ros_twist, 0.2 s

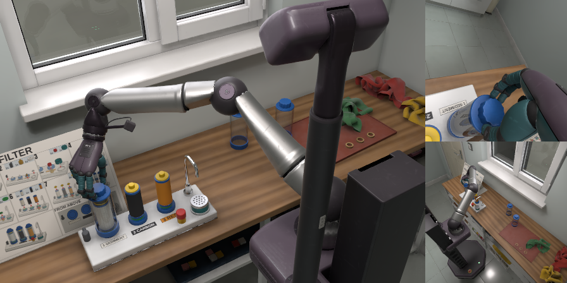R 473 453 1011, 0 0 -100, -66 76 0, 43, tips 15 17 124, 24 76 125, 6 75 125, -10 41 66, -21 39 60. Base. Camera -507 595 1868, 70 -37 -61, -49 -87 -4

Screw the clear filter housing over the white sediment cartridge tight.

twist: {linear: {x: 0.001, y: 0.003, z: -0.007}, angular: {x: 0.00, y: 0.00, z: 0.00}}
gripper: {position: 0.034}
thumb: {thumb_x: 0.000, thumb_y: 0.013, thumb_z: 0.000}
index: {index_x: 0.000, index_y: -0.012, index_z: 0.000}
middle: {middle_x: 0.000, middle_y: -0.018, middle_z: 0.000}
ring: {ring_x: 0.000, ring_y: 0.000, ring_z: 0.000}
little: {little_x: 0.000, little_y: 0.000, little_z: 0.000}
cmd_vel: {linear: {x: 0.000, y: 0.000}, angular: {z: 0.00}}
